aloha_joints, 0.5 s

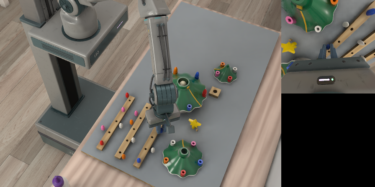R joints 5 52 -33 92 36 47 -8, 561 -257 41, 0 0 -100, -70 -71 0, 13. Torso joints 574. Base. Camera 786 -860 1155, -27 52 -81, 89 46 0
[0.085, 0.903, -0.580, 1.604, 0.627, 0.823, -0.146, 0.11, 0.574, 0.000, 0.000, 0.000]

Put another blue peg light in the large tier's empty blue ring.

[-0.026, 0.821, -0.621, 1.589, 0.570, 0.913, -0.026, 0.08, 0.574, 0.000, 0.000, 0.000]
